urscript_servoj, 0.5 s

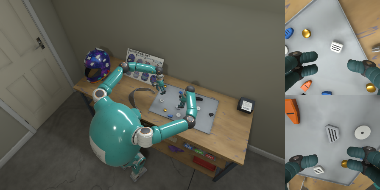R joints 84 45 -63 67 -85 83 2, 578 -147 902, -5 25 -97, -82 -57 -11, 44, tips 0 -31 129, 12 30 131, -12 30 131. L joints 103 40 -89 71 -66 74 122, 536 51 933, -11 -20 -97, 26 94 -23, 45, tips 0 32 129, 12 -31 131, -12 -31 131. Torso joints 468. Base. Camera -276 -587 2211, 42 46 -79, 70 -72 -5
servoj([1.4623, 0.7893, -1.1040, 1.1686, -1.4886, 1.4473, 0.0267]) # right
rq_move(165) # right
set_thumb([0.000, -0.031, 0.129]) # right
set_index([0.012, 0.030, 0.131]) # right
set_middle([-0.012, 0.030, 0.131]) # right
servoj([1.7924, 0.6996, -1.5475, 1.2463, -1.1537, 1.2914, 2.1364]) # left
rq_move(163) # left
set_thumb([0.000, 0.032, 0.129]) # left
set_index([0.012, -0.031, 0.131]) # left
set_middle([-0.012, -0.031, 0.131]) # left
set_torso([0.468])
set_base([0.000, 0.000, 0.0000])

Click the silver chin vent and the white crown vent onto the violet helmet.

servoj([1.5042, 0.6634, -1.2466, 1.1153, -1.6680, 1.4494, -0.0160]) # right
servoj([1.7728, 0.5003, -1.6711, 1.1462, -1.3623, 1.2383, 2.0521]) # left
set_thumb([0.000, 0.032, 0.130]) # left
